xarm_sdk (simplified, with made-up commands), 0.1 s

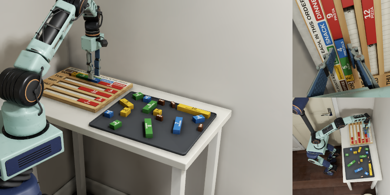R 567 299 63, -1 0 -100, -98 -22 1, 35. Base. Camera -548 -1069 845, 65 60 -46, 69 -73 1
arm.set_servo_cartesian([567.2, 299.5, 62.6, 179.6, 0.3, -77.3])
arm.set_gripper_position(216)
base.move(0.0, 0.0, 0.0)

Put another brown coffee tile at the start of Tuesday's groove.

arm.set_servo_cartesian([572.0, 277.9, 70.6, 179.6, 0.3, -82.8])
base.move(-0.2, 0.0, 0.0)
